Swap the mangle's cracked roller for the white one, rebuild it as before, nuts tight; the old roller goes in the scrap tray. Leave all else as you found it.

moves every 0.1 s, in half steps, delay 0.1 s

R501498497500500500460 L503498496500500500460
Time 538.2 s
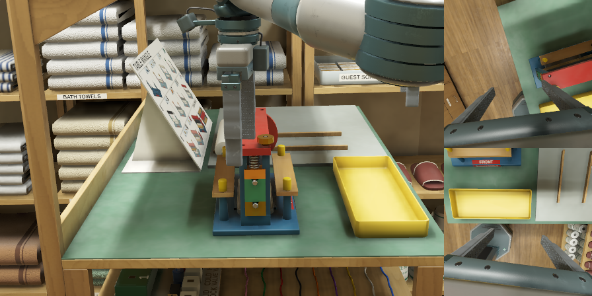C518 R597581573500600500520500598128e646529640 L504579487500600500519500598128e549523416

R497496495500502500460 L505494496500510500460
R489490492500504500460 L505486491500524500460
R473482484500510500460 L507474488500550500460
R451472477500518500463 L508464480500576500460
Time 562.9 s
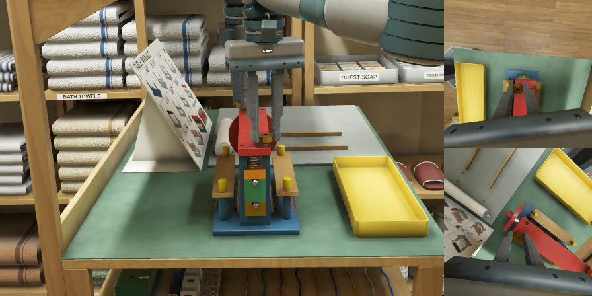C518 R508582574500600500543500410029e576526625 L515582511500600501401500484027e562522440

R502498499500622500500e497498491 L503498501500624500500
R504498499500630500500 L504500500500630500500
R504498499500632500500 L503500501500632500500
R504498500500632500500e497500493 L502498499500632500500
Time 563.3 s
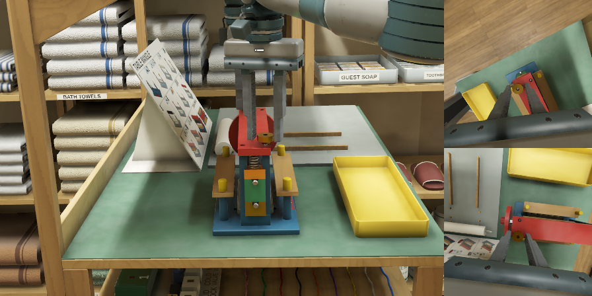C518 R507582574500600500473500404038e575526625 L515582511500600501415500553038e562523440

R503498501500632500500 L503498501500632500500
R503496501500632500500 L504498499500632500500e498504507
R502498499500632500500e497500491 L504498499500632500500
R502498499500630500500 L502498499501632502500
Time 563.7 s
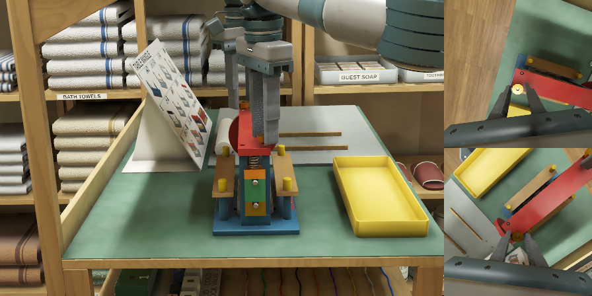C518 R508582574500600500411500454038e576525625 L515582511501600500481500598038e561524440

R502498499500630500500 L503498501501632502500
R504498499500632500500e497500493 L503500501500632500500
R504498500500632500500 L502498499498632501500
R503498501500632500500 L502498499500630500500
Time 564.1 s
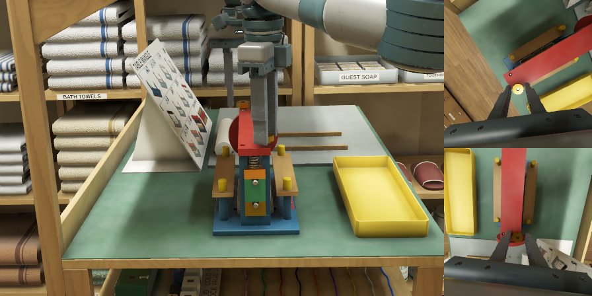C518 R508582574500600500406500533038e576525625 L515582511501600500558499581038e561525440

R503498501500632500500e499500496 L502496499500630500500e500504506
R502498499500632500500 L502498499500632500500
R502496499500632500500 L503498501501632502500
R504498499500630500500e500498496 L503498501501632502500
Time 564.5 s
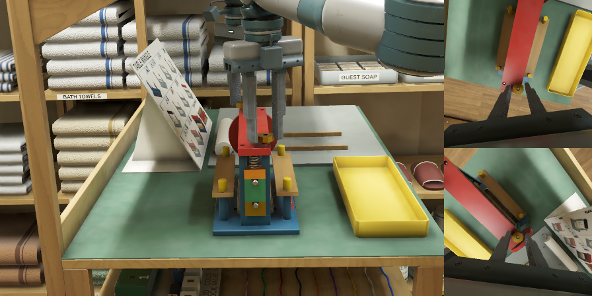C518 R507582574500600500459500591038e576525625 L515582511501600500599499514038e561526441

R504498500500630500500 L502498499501632502500
R503498501500632500500 L502498499500632500500e500498504
R503498501500632500500 L503498501500632500500
R502498499498632501500e498498494 L503498501500632500500
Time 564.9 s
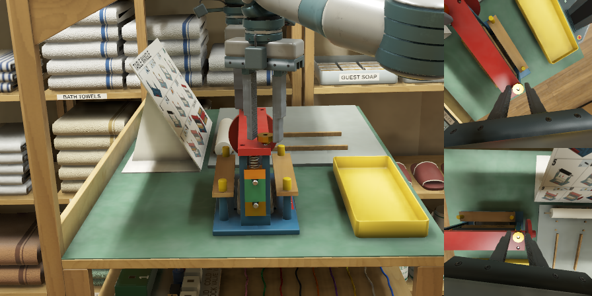C518 R508582574500600500538500593038e576524625 L515582511500600500578500437038e561526440

R502498499498632501500 L503496501501632502500
R503498501500632500500 L502498499501632502500
R504498500500630500500 L502498499501630502500
R502498499500630500500e497498493 L502500499500630500500e500504504
